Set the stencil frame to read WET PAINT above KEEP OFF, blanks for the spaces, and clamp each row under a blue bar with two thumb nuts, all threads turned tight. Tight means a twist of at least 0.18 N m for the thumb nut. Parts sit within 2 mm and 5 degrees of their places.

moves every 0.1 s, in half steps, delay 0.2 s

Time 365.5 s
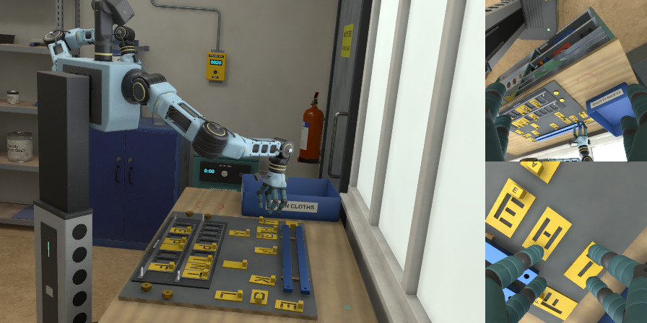C513 R531638679490599494451500587042t519471631i519529631m481529631r481471631e477572636 L390548770526594477565500576112t519566631i519434631m481434631r481566631e301511795

R453530549500584498500
R463546539500564498500
R478542523500540500500
hold
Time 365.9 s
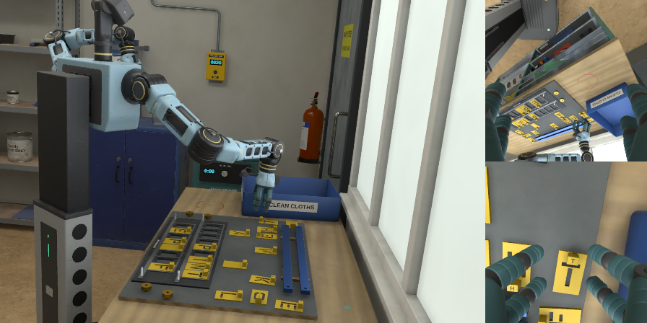C513 R523641687490599500499500600042t519471631i519529631m481529631r481471631e473577636 L390548770526594477565500576112t519566631i519434631m481434631r481566631e302511795

hold
hold
hold
R497512497t500505500i500495500m500495500r500504500
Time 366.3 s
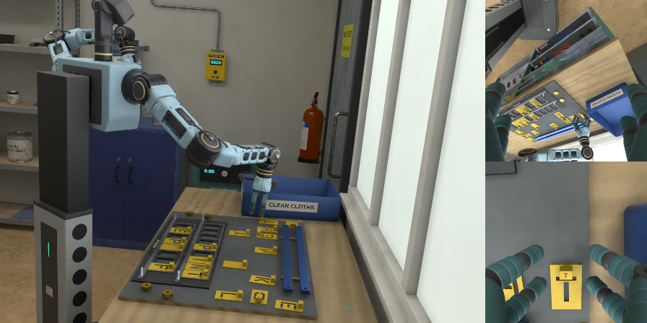C513 R521646690489599501512500599042t519471631i519529631m481529631r481471631e471580638 L390548770526594477565500576112t519566631i519434631m481434631r481566631e301511795

R497524497
R497530497502500498500t500505500m500495500r500504500
R498526498i500496500m500495499r500504500
R498516498t500507498i500489498m500489497r500511498
R498508498t500502500i500498500m500497500r500502500
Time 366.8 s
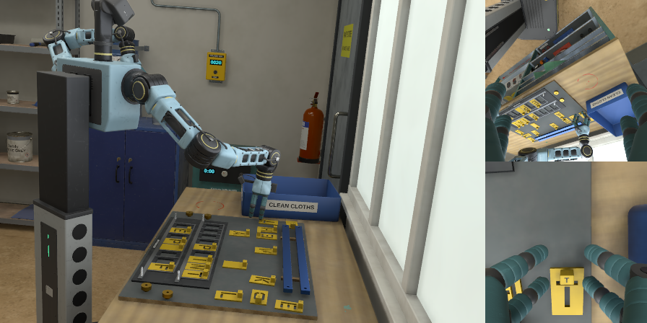C513 R521649689489599501512500599033t519476631i519525631m481524631r481475631e471581638 L390548770526594477565500576112t519566631i519434631m481434631r481566631e301511795

Rt500499501i500502501m500503501r500499501
Ri500504501r500496501
Rt500498500
hold
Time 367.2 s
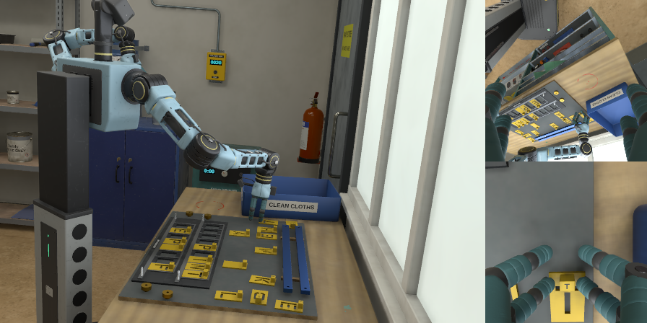C513 R521651689490600502512500599025t519479631i519520631m481519631r481479630e470582638 L390548770526594477565500576112t519566631i519434631m481434631r481566631e301511795

Rm500492500r500508500
Rm500487496r500513496
Rm500487496r500513496
Rm500487495r500513495
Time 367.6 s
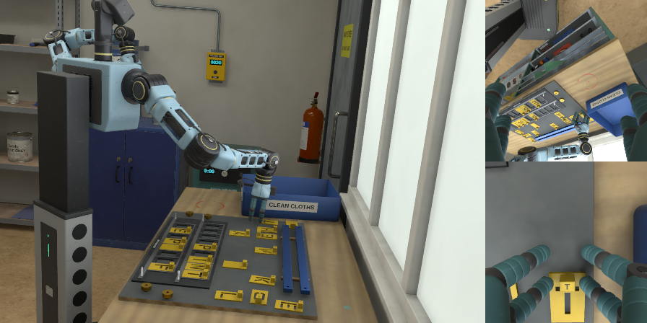C513 R521651689490600502512500599029t519477631i519523631m481519631r481481631e470582638 L390548770526594477565500576112t519566631i519434631m481434631r481566631e301511795

Rm500487495r500513495
hold
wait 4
R494468491500514500500
R488440482500530500500
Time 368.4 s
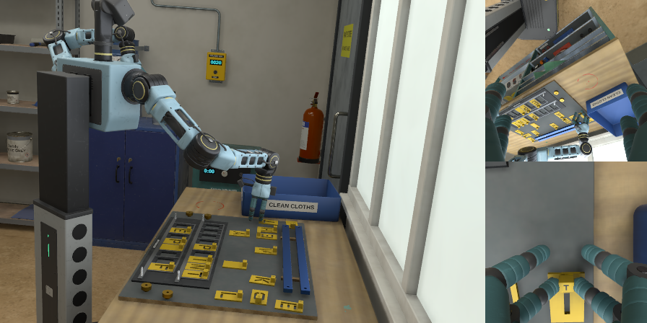C513 R521651689490600502512500599029t519477631i519523631m481514629r481487629e470582638 L390548770526594477565500576112t519566631i519434631m481434631r481566631e301511795

R478428466500558500500
R468438454500582500500
R463458442500602500500e444506440
R460476439500610502500e430520450
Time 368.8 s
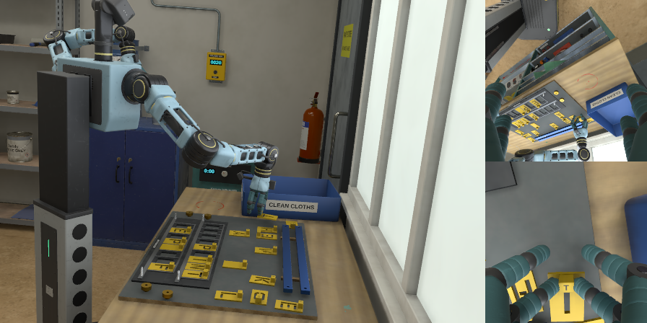C513 R519643686491600504531499595029t519477631i519523631m481514629r481487629e469580633 L390549770526594477565500576112t519566631i519434631m481434631r481566631e301511795

R460490437500614502500
R459498435500614500500
R459500435500614500500
R459500435500614500500
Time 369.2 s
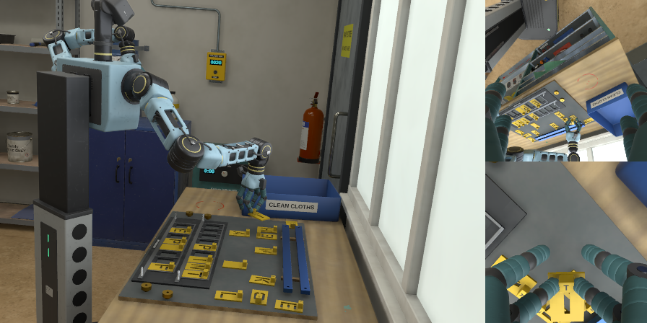C513 R514639677494599509579499561029t519477631i519523631m481514629r481487629e459582624 L390548770526594477565500576112t519566631i519434631m481434631r481566631e302511795

R459500435498614500500
R460500437498614500500
R460500437498614500500
R460500437500614500500
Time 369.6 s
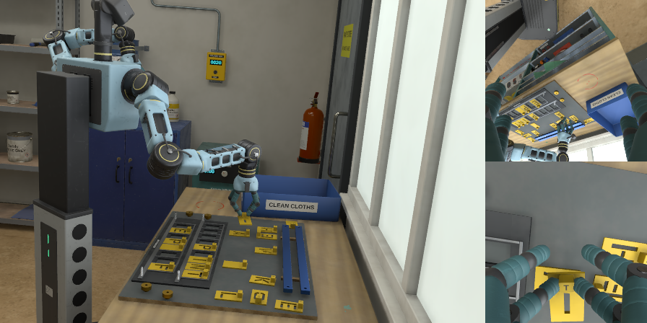C513 R508639667501599511600499501029t519477631i519523631m481514629r481487629e444587620 L390548770526594477565500576112t519566631i519434631m481434631r481566631e302511795

R460500437500614500500
R460500437500614500500
R460500439498612502500
R460500439498612502500
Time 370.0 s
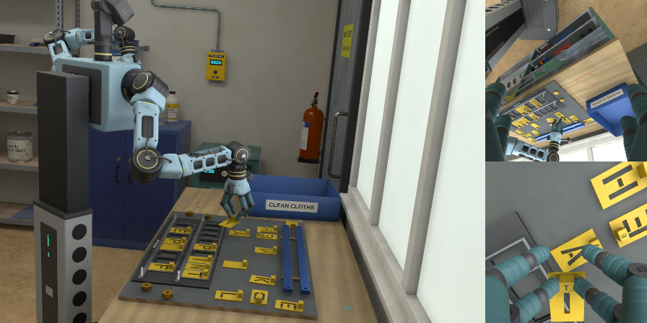C513 R502639656507599509581499441029t519477631i519523631m481514629r481487629e429592622 L390548770526594477565500576112t519566631i519434631m481434631r481566631e302511795

R461504441498612502500
R461512443498608500500
R467532452498590500500e454518543
R476550464498568500500e464512534
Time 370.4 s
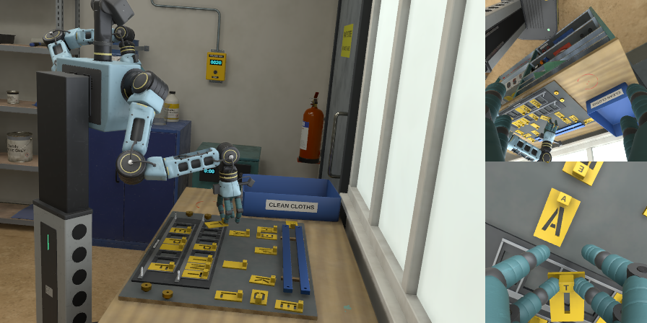C513 R496639646510599503531500405029t519477631i519523631m481514629r481487629e418597628 L390548770526594477565500576112t519566631i519434631m481434631r481566631e302511795

R485544479500542500500
hold
R497510497
hold
